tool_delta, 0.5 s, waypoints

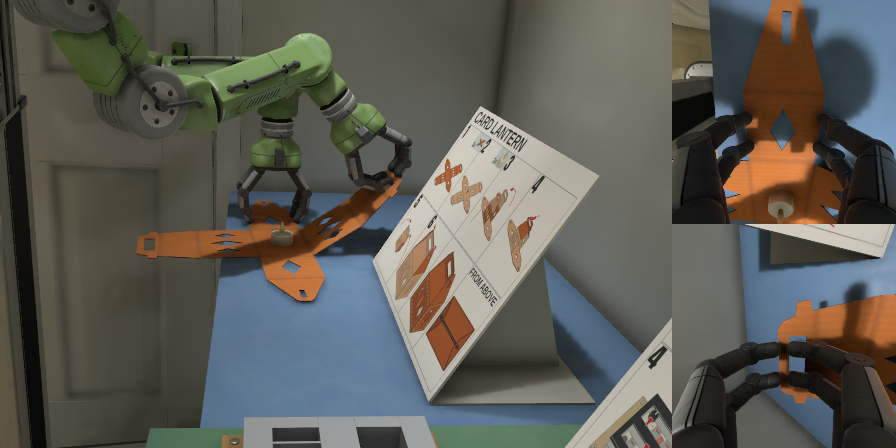R 119 320 1234, 63 76 15, -74 65 -18, 5, tips 18 -10 131, 18 11 131, -18 11 132, -18 -11 131. L -95 420 1308, -2 100 0, 97 2 23, 71, tips 18 44 146, 18 -43 146, -18 -43 146, -18 43 146. Base. Camera 436, 2 31 95, 100 -6 0

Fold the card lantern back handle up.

R499529416537500500495t500509494i500484490m500483489r500516490 L500499507498500500484t500499500i500507501m500501501r500501501 B500500500
